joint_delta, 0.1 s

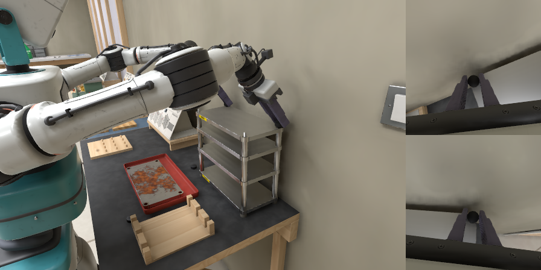R joints 107 19 -104 65 78 -65 54, 724 -131 319, 61 -3 -79, -4 -100 0, 29. L joints 105 29 -100 68 86 -62 29, 714 169 317, 56 -13 -82, -22 -97 -1, 29. Torso joints 383. Base. Camera 192 -678 582, 39 84 -38, 89 -44 -5

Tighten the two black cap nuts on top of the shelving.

R500498499499499498506510 L498500504494508499488510 B500500500
